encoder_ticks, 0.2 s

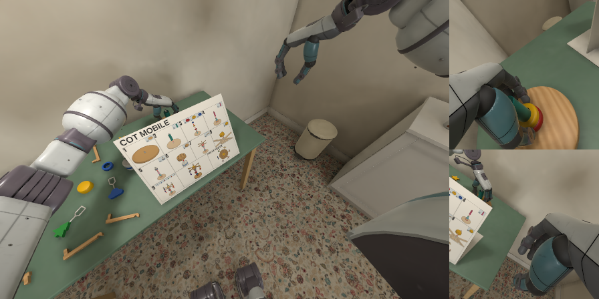R joints 74 84 -28 120 86 -70 12, 617 -408 362, 0 0 -100, 92 39 0, 38, tips 21 29 153, 34 87 154, 9 87 154. L joints 90 22 -58 61 82 -64 -45, 901 51 60, 1 0 -100, -34 94 -1, 46, tips 20 -23 153, 34 -90 155, 9 -90 155. Torso joints 408. Base. Head -20 54. Camera 215 -25 629, 55 -20 -81, -34 -94 0
2885,2999,1724,3416,3032,1256,2189,38,21,29,153,34,87,154,9,87,154,3070,2303,1389,2746,2980,1318,1535,46,20,-23,153,34,-90,155,9,-90,155,408,0,0,2048,1822,2664

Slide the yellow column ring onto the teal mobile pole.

2885,3000,1724,3417,3032,1256,2189,38,21,29,153,34,87,154,9,87,154,3073,2304,1390,2751,2979,1315,1540,53,20,-19,153,34,-96,155,9,-95,155,408,0,0,2048,1822,2664
